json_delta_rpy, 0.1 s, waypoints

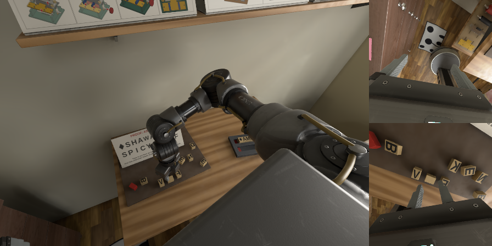R 408 -169 75, 0 1 -100, 43 -90 0, 38. L 399 345 204, 0 0 -100, 0 -100 0, 110. Base. Head -35 47. Camera 116 -45 744, 56 -39 -73, -57 -82 0

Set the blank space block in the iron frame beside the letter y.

{"right": {"position": {"x": -0.1, "y": -0.2, "z": -8.5}, "rotation": {"roll": -0.1, "pitch": 0.0, "yaw": -32.4}}, "left": {"position": {"x": -0.3, "y": -0.3, "z": 0.2}}, "base": {"forward": 0.0, "left": -0.1, "turn_left": 0.0}, "head": {"pan": 0.3, "tilt": 0.0}}
